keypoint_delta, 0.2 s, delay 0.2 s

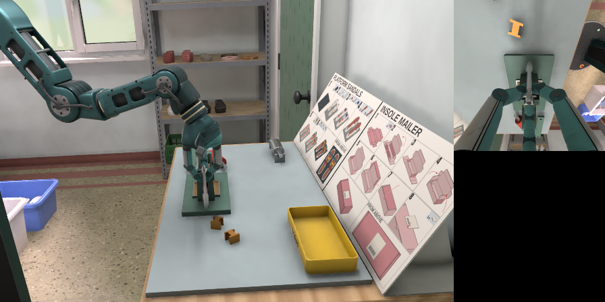R -72 409 879, -1 99 17, -89 -9 45, 15, tips 0 -6 153, 6 4 153, -29 17 152. Base. Camera 1413, -1 37 93, 100 4 0

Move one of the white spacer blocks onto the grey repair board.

R509439486488499505514502493t500510495i487492492m510494497 B500500500
